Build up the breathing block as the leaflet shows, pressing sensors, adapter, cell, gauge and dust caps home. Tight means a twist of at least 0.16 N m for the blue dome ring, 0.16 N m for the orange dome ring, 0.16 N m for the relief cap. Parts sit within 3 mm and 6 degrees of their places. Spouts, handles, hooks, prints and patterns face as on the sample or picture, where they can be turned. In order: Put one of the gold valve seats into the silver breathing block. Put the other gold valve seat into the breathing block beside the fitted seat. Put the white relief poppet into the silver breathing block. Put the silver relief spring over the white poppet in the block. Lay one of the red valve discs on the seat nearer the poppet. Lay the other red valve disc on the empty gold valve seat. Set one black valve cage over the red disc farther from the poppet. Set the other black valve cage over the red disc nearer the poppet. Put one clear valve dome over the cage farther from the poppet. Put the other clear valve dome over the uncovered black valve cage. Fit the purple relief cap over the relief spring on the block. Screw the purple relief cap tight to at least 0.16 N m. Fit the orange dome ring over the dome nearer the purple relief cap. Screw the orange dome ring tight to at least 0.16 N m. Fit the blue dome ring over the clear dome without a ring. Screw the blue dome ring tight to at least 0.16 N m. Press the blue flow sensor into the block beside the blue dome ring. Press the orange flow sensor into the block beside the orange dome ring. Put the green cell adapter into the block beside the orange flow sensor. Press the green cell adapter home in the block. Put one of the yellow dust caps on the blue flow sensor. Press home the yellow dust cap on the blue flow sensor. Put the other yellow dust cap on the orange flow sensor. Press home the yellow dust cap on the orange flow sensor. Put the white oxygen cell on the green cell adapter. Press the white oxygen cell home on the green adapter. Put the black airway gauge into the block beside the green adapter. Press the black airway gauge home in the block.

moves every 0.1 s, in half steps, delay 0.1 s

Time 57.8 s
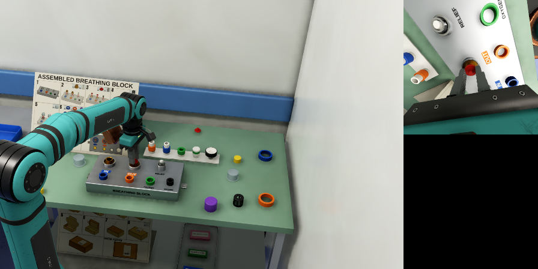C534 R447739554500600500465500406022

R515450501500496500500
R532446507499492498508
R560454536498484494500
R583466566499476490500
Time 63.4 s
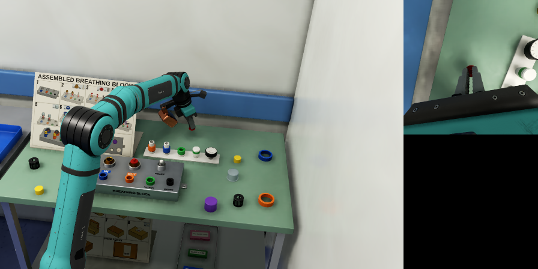C534 R498741617529595514542500409009

R402464393
R399468394
R397472395500506500500
R397474395500512500500
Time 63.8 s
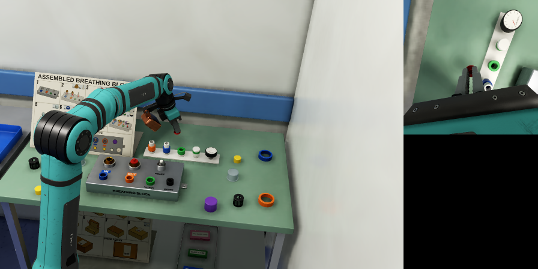C534 R483736600530595514542500409009

R393478396500520500500
R392480396499528502500
R390484397499536502500
R390486399499542502500
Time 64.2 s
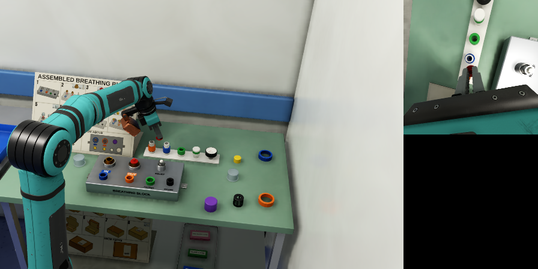C534 R466733584531594511532501405009

R387488399499548502500
R384490402500552502500
R381494404498558500500
R380498410498562500500
